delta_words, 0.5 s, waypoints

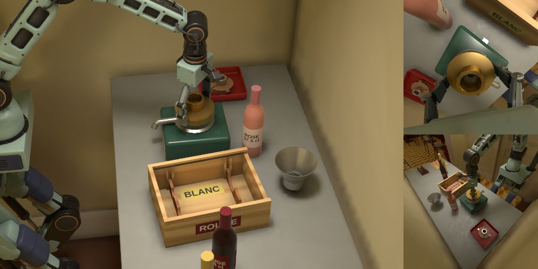R -13 1247 1474, -1 100 1, -53 0 -85, 113. Base. Camera 1373, 0 67 74, 100 -1 0

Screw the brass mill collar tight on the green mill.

R left 1 down 1 away 1 tipnear 1 cw 66 tipleft 1 close 9
